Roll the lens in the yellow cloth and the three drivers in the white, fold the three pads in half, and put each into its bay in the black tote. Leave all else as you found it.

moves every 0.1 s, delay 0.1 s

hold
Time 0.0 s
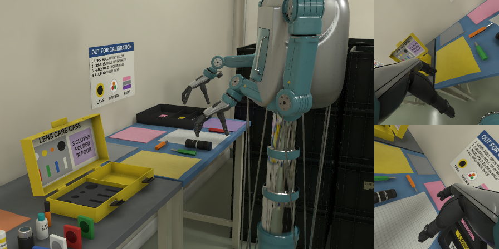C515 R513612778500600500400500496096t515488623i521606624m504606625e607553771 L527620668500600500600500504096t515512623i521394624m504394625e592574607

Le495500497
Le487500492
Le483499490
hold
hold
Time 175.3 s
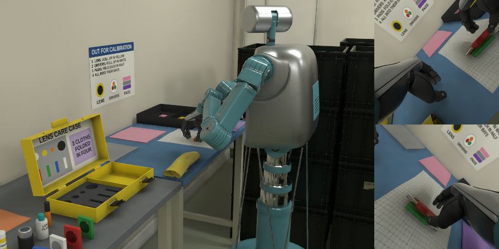C515 R522643777500600500408500539034t515523624i521571625m505571625e576601834 L509641726501600500586499449030t515476624i521430626m504431625e530615644

L503499500500501501500 B460488501
B451485501
B446484500
B445484500
R500500500 B449485501
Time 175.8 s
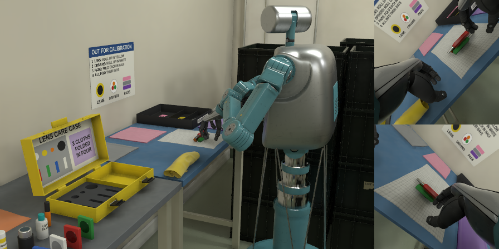C515 R545643774500600500408500539034t515523624i521571625m505571625e599601831 L533641724500600500586500448030t515476624i521430626m504431625e553615641

B456487501
B467490500
B480494500
B493498500
hold
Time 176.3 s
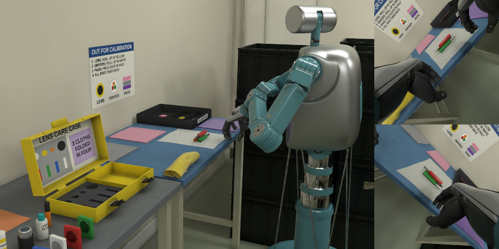C515 R568643771500600500408500538034t515523624i521571625m505571625e621601829 L556641721500600500586500449030t515476624i521430626m504431625e576615638

L498500500
hold
hold
hold
hold
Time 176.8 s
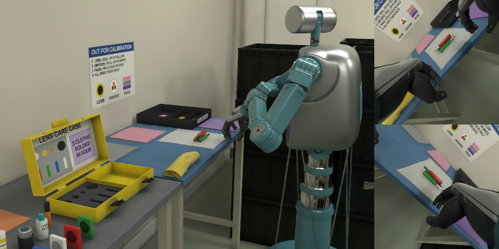C515 R568643771500600500408500538034t515523624i521571625m505571625e621601829 L555641721500600500586500449030t515476624i521430626m504431625e576615638

R498501503501500501500t500499500i500501500m500501500 L497502504501500501500t500501500i500499500m500499500
R497503505501499502500t500497500i500503500m500503500 L494503508501499502500t500502500i500498500m500498500
R495504507501499503500 L492505511502499503500m500498500
R495504508501499504500t500497500i500503500m500503500 L491506512502499504500t500502500i500498500m500498500
R494505509502499504500 L491506512502499504500t500503500i500498500m500497500
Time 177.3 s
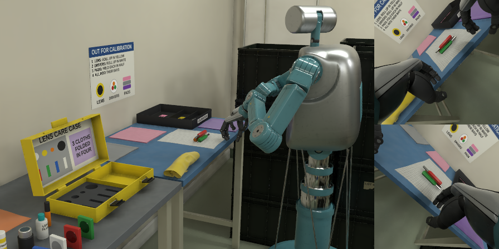C515 R566644773497600501407497538038t515521624i521573625m504573625e622600830 L553642724497600502586503449033t515477624i521429626m504429625e576616640

R494505508502499504500t500497500i500502500m500503500 L490506514502499504500m500498500
R493506509502499505500i500502500 L489507515503499504500t500504500i500497500m500497500
R493506510502499505500t500497500i500503500m500502500 L489508515503498504500t500502500
R493506510501499505500m500502500 L489508514503498505500t500504500i500496500m500497500
R493507509501498505500t500497500i500503500m500502500 L489507514502499505500t500502500i500498500
